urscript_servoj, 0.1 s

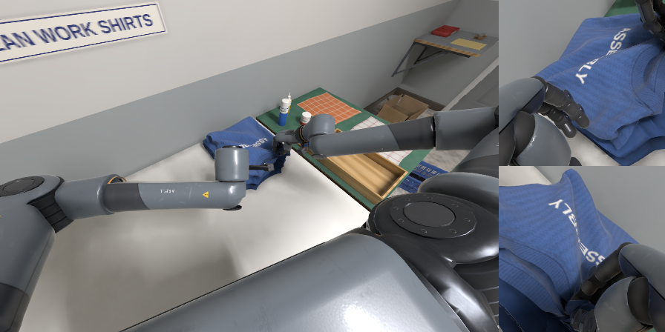R joints 54 97 -88 122 50 -17 38, 519 -309 96, 4 2 -100, 88 47 5, 0, tips 16 44 121, 25 59 125, 6 59 125, -13 53 121. L joints 70 30 -85 122 32 -89 99, 442 -100 148, 0 0 -100, -99 16 0, 50, tips 17 -13 123, 27 -80 125, 6 -80 124, -16 -80 121. Torso joints 678. Base. Head -20 53. Camera 120 -26 625, 57 -21 -80, -34 -94 0
servoj([0.9415, 1.6937, -1.5393, 2.1325, 0.8762, -0.2882, 0.6634]) # right
rq_move(255) # right
set_thumb([0.016, 0.044, 0.121]) # right
set_index([0.025, 0.059, 0.125]) # right
set_middle([0.006, 0.059, 0.125]) # right
set_ring([-0.013, 0.053, 0.121]) # right
servoj([1.2155, 0.5281, -1.4771, 2.1212, 0.5597, -1.5587, 1.7191]) # left
rq_move(121) # left
set_thumb([0.017, -0.013, 0.123]) # left
set_index([0.027, -0.080, 0.125]) # left
set_middle([0.006, -0.080, 0.124]) # left
set_ring([-0.016, -0.080, 0.121]) # left
set_torso([0.678])
set_base([0.000, 0.000, 0.0000])
set_head([-0.3516, 0.9205])

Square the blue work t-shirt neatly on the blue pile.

servoj([0.9409, 1.6831, -1.5340, 2.1297, 0.8691, -0.2970, 0.6733]) # right
set_thumb([0.021, 0.070, 0.107]) # right
set_index([0.023, 0.038, 0.116]) # right
set_middle([0.006, 0.048, 0.120]) # right
set_ring([-0.013, 0.053, 0.120]) # right
set_thumb([0.017, -0.014, 0.123]) # left
set_index([0.026, -0.081, 0.124]) # left
set_middle([0.006, -0.081, 0.124]) # left
set_base([0.000, 0.000, -0.0004])
set_head([-0.3501, 0.9220])
